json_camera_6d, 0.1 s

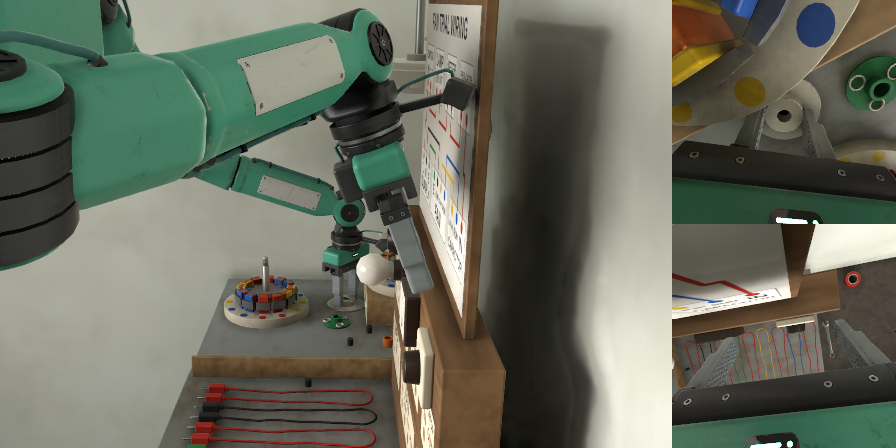R 77 32 722, 34 90 27, -1 30 -96, 110. L 22 164 1618, -1 96 29, -64 22 -74, 41. Base. Camera 653, 1 -96 -30
{"right": {"position": [0.077, 0.032, 0.722], "rotation": [0.941, -0.321, -0.111, -0.012, 0.296, -0.955], "gripper": 0.110}, "left": {"position": [0.022, 0.164, 1.618], "rotation": [0.770, 0.195, -0.608, -0.638, 0.220, -0.738], "gripper": 0.041}, "base": [0.000, 0.000, 0.000]}

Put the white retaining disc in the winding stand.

{"right": {"position": [0.078, 0.032, 0.723], "rotation": [0.940, -0.321, -0.111, -0.012, 0.296, -0.955], "gripper": 0.110}, "left": {"position": [0.022, 0.159, 1.616], "rotation": [0.770, 0.195, -0.607, -0.638, 0.220, -0.738], "gripper": 0.030}, "base": [0.000, 0.000, 0.000]}
